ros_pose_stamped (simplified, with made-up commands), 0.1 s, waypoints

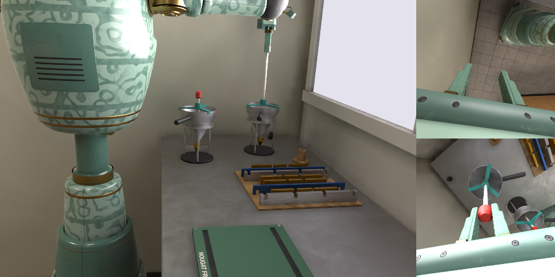R 425 -564 424, 0 0 -100, -99 15 0, 22. L 378 200 437, 0 0 -100, -98 -18 0, 50. Base. Camera -1045 -413 473, 96 5 -28, 6 -100 3
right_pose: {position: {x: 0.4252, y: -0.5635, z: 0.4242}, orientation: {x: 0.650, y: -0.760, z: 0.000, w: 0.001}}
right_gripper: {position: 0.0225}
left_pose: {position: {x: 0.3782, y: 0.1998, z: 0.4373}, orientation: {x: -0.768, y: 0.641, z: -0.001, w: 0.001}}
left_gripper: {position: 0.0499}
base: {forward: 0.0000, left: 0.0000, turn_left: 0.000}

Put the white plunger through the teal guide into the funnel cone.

right_pose: {position: {x: 0.4254, y: -0.5637, z: 0.4161}, orientation: {x: 0.650, y: -0.760, z: 0.000, w: 0.005}}
right_gripper: {position: 0.0000}
left_pose: {position: {x: 0.3785, y: 0.2001, z: 0.4370}, orientation: {x: -0.768, y: 0.641, z: -0.005, w: 0.001}}
base: {forward: 0.0000, left: 0.0001, turn_left: 0.000}
